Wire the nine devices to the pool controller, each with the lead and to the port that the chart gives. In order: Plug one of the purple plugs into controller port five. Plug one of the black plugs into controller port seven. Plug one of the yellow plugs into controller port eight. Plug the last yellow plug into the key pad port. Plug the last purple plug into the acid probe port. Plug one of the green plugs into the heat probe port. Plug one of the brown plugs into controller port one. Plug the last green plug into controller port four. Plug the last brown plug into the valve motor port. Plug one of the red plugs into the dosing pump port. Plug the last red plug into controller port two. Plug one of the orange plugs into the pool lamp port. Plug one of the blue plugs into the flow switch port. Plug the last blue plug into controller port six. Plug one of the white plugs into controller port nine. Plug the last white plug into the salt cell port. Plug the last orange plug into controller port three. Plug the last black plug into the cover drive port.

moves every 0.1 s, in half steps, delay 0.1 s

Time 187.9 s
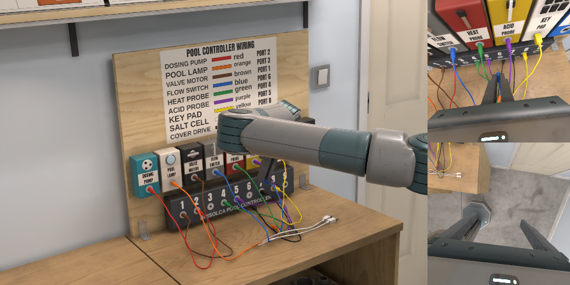C516 R694554684500600500584500554128e764518646 L532660676475588539584500554010e515588573

Re494498502 L483592548e520552544
L490574556
L494562557
L493542551
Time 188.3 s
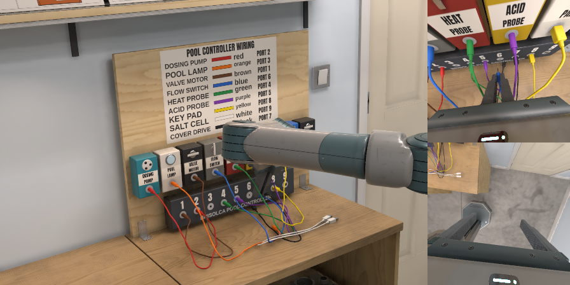C516 R694554684500600500584500554128e764518646 L530672683475589539584500554010e517593578

L491526537
L491514521
hold
L497500503502500501500
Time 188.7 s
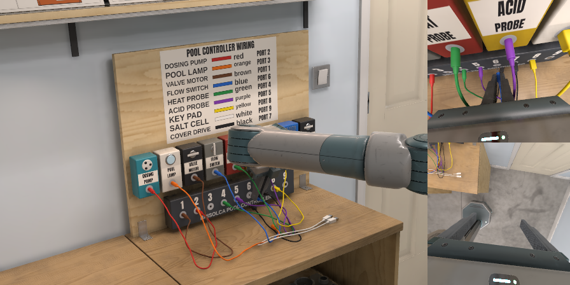C516 R694554684500600500584500554128e764518645 L529677690474588539584500554010e521598584

hold
hold
hold
hold
L497496503
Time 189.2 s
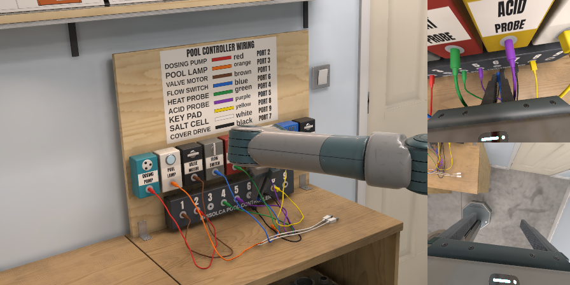C516 R694554684500600500584500554128e764518645 L528677690474588540584500554010e521598584

L494496508
L489498515
L487498520
L485498522
